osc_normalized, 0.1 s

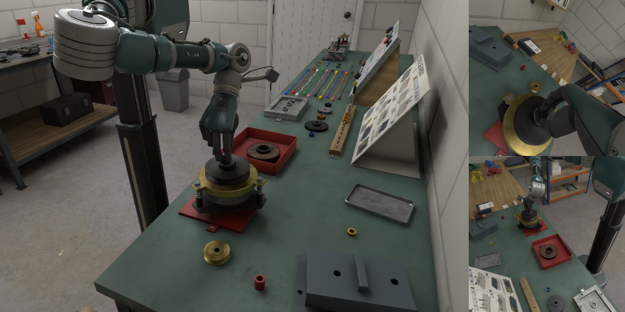R 421 -273 160, 0 0 -100, 13 -99 0, 11, tips 13 33 124, 24 59 125, 6 59 125, -10 43 56, -22 42 51. Base. Camera 713 -848 534, -37 78 -51, 91 42 -2

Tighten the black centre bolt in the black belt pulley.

[0.001, -0.005, 0.000, -0.005, 0.001, -0.035, 0.75, 0.000, 0.000, 0.000, 0.000, 0.000, 0.000, 0.000, 0.000, 0.000, 0.000, 0.000, 0.000, 0.000, 0.000, 0.000, 0.000, 0.000, 0.000]
